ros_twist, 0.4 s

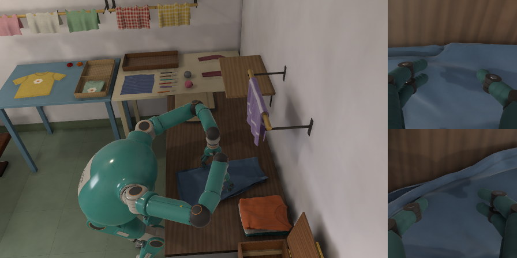R 497 -112 822, -1 0 -100, -99 -12 1, 70, tips 0 -44 146, 12 43 147, -12 42 147. L 476 70 825, -1 -1 -100, 99 12 -1, 70, tips 0 44 146, 12 -43 147, -12 -43 147. Base. Camera 386 -1122 2170, 0 74 -67, 100 -4 -5

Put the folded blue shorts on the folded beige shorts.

right_twist: {linear: {x: -0.001, y: 0.003, z: -0.033}, angular: {x: 0.00, y: 0.02, z: 0.00}}
right_gripper: {position: 0.070}
right_thumb: {thumb_x: 0.000, thumb_y: 0.000, thumb_z: 0.000}
right_index: {index_x: 0.000, index_y: 0.000, index_z: 0.000}
right_middle: {middle_x: 0.000, middle_y: 0.000, middle_z: 0.000}
left_twist: {linear: {x: 0.000, y: -0.006, z: -0.039}, angular: {x: 0.00, y: 0.02, z: -0.01}}
left_gripper: {position: 0.070}
left_thumb: {thumb_x: 0.000, thumb_y: 0.000, thumb_z: 0.000}
left_index: {index_x: 0.000, index_y: 0.000, index_z: 0.000}
left_middle: {middle_x: 0.000, middle_y: 0.000, middle_z: 0.000}
cmd_vel: {linear: {x: 0.000, y: 0.000}, angular: {z: 0.000}}
